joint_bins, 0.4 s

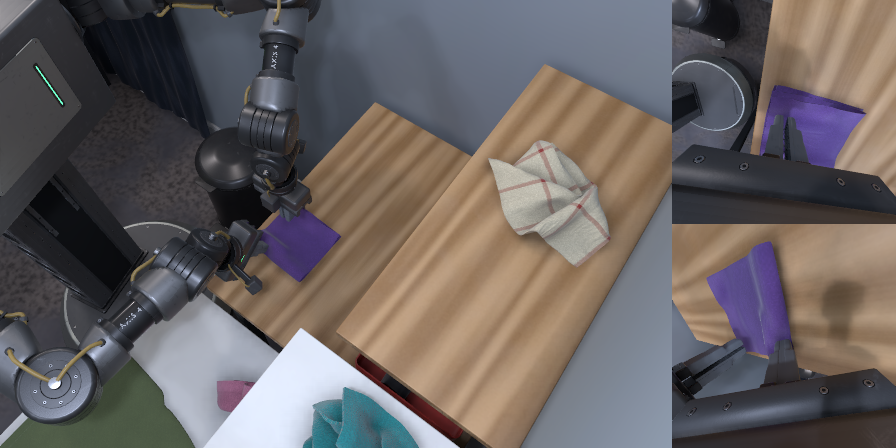R joints 72 12 -93 98 -49 -18 -6, 476 89 818, 11 57 -82, -16 -80 -58, 0. L joints 97 22 -117 105 -64 0 70, 493 175 835, 0 -1 -100, 98 -19 0, 4. Torso joints 705. Base. Camera 858 -269 1842, -23 41 -88, 90 44 -3

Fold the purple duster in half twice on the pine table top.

128 128 128 128 128 128 128 4 125 127 127 125 129 125 126 52 128 128 128 128
